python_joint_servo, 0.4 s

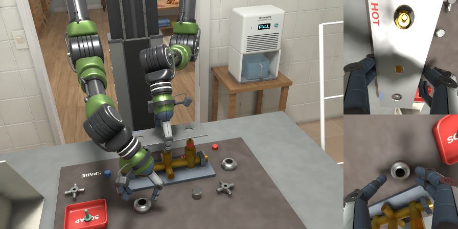R joints -5 36 49 37 -67 111, 702 -102 61, 0 0 -100, -42 -91 0, 57, tips 0 -38 145, 12 37 147, -12 37 146. L joints -28 17 93 -18 -75 -153, 578 -3 144, -1 0 -100, 100 0 -1, 56, tips 0 38 145, 12 -35 146, -12 -35 146. Torso joints 790. Base. Camera 1346 -131 693, -84 17 -51, 22 98 -4
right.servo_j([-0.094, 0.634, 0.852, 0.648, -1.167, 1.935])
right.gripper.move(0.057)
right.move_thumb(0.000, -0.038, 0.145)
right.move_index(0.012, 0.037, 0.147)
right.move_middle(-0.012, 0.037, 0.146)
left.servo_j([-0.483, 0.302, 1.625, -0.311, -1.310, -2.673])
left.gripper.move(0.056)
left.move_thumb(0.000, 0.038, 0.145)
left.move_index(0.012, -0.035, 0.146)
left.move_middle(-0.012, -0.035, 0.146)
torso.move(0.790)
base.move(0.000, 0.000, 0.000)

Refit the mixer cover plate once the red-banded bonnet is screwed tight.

right.servo_j([-0.094, 0.633, 0.854, 0.647, -1.167, 1.936])
right.gripper.move(0.058)
left.servo_j([-0.485, 0.288, 1.560, -0.318, -1.235, -2.651])
left.gripper.move(0.041)
left.move_thumb(0.000, 0.030, 0.144)
left.move_index(0.012, -0.031, 0.145)
left.move_middle(-0.012, -0.031, 0.146)
